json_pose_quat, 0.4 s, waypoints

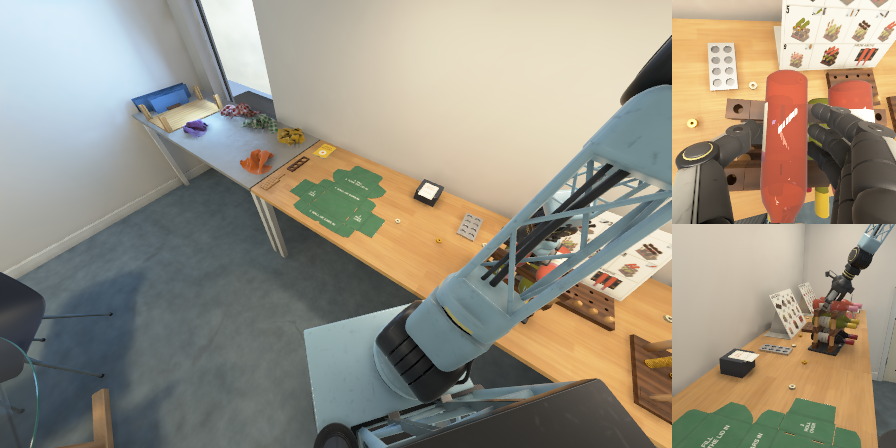R 284 -565 249, 16 -49 -86, -86 -49 13, 66, tips 0 -46 176, 30 44 178, 0 43 178, -30 42 178. Base. Camera 14 186 923, 61 -14 -78, -23 -97 0
{"arm": {"position": [0.284, -0.565, 0.249], "rotation": [0.184, 0.842, -0.469, 0.194], "gripper": 0.066, "thumb": [0.000, -0.046, 0.176], "index": [0.030, 0.044, 0.178], "middle": [0.000, 0.043, 0.178], "ring": [-0.030, 0.042, 0.178]}, "base": [0.000, 0.000, 0.000]}

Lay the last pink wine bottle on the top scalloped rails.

{"arm": {"rotation": [0.183, 0.842, -0.468, 0.195], "gripper": 0.048, "thumb": [0.000, -0.036, 0.176], "index": [0.030, 0.033, 0.178], "middle": [0.000, 0.033, 0.178], "ring": [-0.030, 0.033, 0.179]}}
